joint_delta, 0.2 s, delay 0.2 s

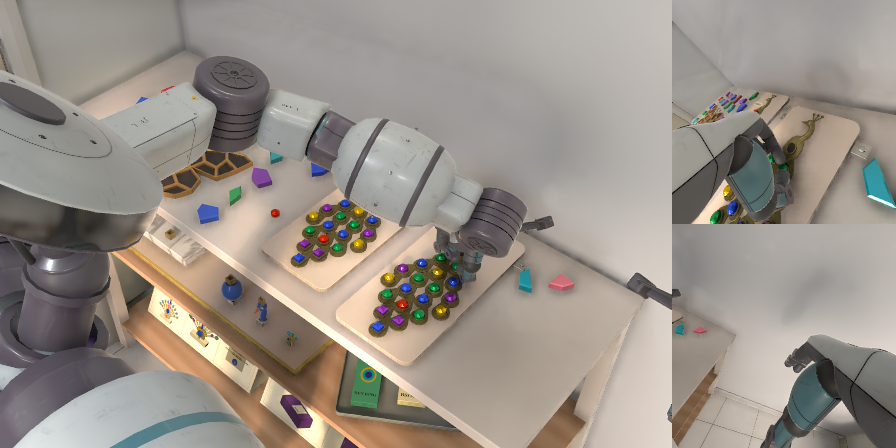R joints -22 112 44 113 73 -52 51, 717 -381 265, 0 0 -100, 100 0 0, 119, tips 21 -14 152, 30 130 154, 6 130 155. L joints 106 22 -100 83 56 -102 137, 793 98 18, 0 1 -100, -30 -95 0, 3, tips 23 -40 133, 27 -72 136, 9 -56 78. Torso joints 447. Base. Camera 2 -543 1083, 45 56 -69, 77 -64 -1

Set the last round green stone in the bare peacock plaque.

R498504500495503502498500 L492495497489495508499497t502488496i502512494m500500500 B500500500
